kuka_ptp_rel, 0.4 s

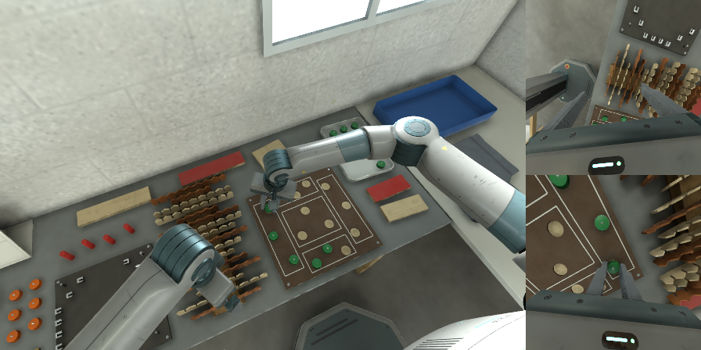R joints 84 1 -95 79 -98 78 -64, 617 130 31, 7 8 -99, 61 79 10, 28. L joints 113 73 -97 135 105 -96 -2, 405 361 217, 0 0 -100, 90 43 0, 128. Torso joints 721. Base. Camera 245 292 880, 50 -19 -85, -41 -91 -3

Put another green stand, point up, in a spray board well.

R: PTP_REL {A1 -0.13, A2 -1.70, A3 -0.45, A4 -3.13, A5 1.47, A6 1.83, A7 -1.60}
R: GRIP(17.7)
